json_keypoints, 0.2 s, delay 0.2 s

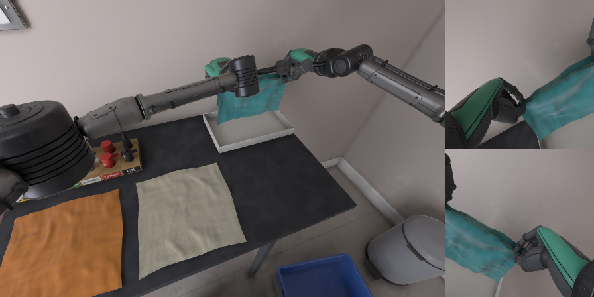R 697 -304 190, 41 15 -90, 88 17 44, 0, tips 17 42 123, 22 55 122, 4 45 115, -10 42 60, -22 40 55. L 659 -101 194, 44 2 -90, -88 -19 -44, 0, tips 18 -42 123, 22 -56 124, 4 -44 114, -10 -40 66, -21 -39 60. Base. Head -9 41. Camera 130 -13 511, 67 -11 -74, -15 -99 2
{"right": {"points": [647.4, -322.2, 297.9, 688.3, -305.9, 185.9, 706.0, -302.5, 194.6], "thumb": [17.1, 41.9, 123.0], "index": [22.3, 54.8, 122.2], "middle": [4.3, 45.0, 115.0], "ring": [-10.2, 41.6, 60.4], "little": [-21.7, 39.9, 54.6]}, "left": {"points": [606.4, -103.5, 301.4, 650.7, -102.8, 189.5, 668.3, -99.1, 198.3], "thumb": [17.5, -42.4, 122.7], "index": [21.9, -56.0, 123.5], "middle": [4.4, -44.0, 113.6], "ring": [-9.7, -40.1, 66.3], "little": [-21.5, -39.2, 59.8]}, "base": [0.0, 0.0, 0.000], "head": [-0.149, 0.721]}

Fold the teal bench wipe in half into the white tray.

{"right": {"points": [690.8, -312.8, 294.2, 736.7, -296.4, 184.1, 754.0, -293.1, 193.6], "thumb": [18.1, 55.0, 117.6], "index": [20.6, 45.2, 117.7], "middle": [5.2, 41.1, 112.1], "ring": [-10.3, 41.8, 60.3], "little": [-21.3, 39.9, 54.5]}, "left": {"points": [651.0, -94.3, 302.1, 699.2, -93.1, 191.7, 716.5, -89.5, 201.2], "thumb": [18.8, -54.6, 117.7], "index": [20.6, -45.1, 118.6], "middle": [5.2, -41.1, 112.4], "ring": [-9.7, -40.1, 66.4], "little": [-21.3, -39.2, 59.8]}, "base": [-0.1, 0.0, 0.000], "head": [-0.151, 0.720]}
